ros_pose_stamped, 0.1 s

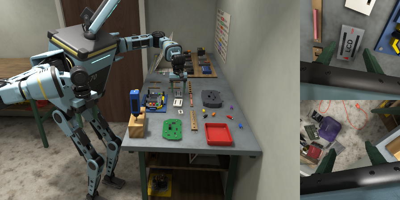R 352 -376 144, 1 0 -100, 17 99 0, 70. L 527 285 38, 0 0 -100, -94 -34 0, 66. Base. Camera 988 -999 650, -42 79 -44, 89 44 -4
right_pose: {position: {x: 0.3521, y: -0.3760, z: 0.1440}, orientation: {x: 0.085, y: 0.996, z: 0.002, w: 0.003}}
right_gripper: {position: 0.0700}
left_pose: {position: {x: 0.5266, y: 0.2849, z: 0.0384}, orientation: {x: -0.819, y: 0.574, z: -0.002, w: 0.001}}
left_gripper: {position: 0.0659}
base: {forward: 0.0000, left: 0.0000, turn_left: 0.000}

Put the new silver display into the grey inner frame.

right_pose: {position: {x: 0.3520, y: -0.3757, z: 0.1443}, orientation: {x: 0.085, y: 0.996, z: 0.002, w: 0.003}}
left_pose: {position: {x: 0.5268, y: 0.2850, z: 0.0205}, orientation: {x: -0.819, y: 0.574, z: -0.006, w: 0.000}}
base: {forward: 0.0000, left: -0.0001, turn_left: 0.000}
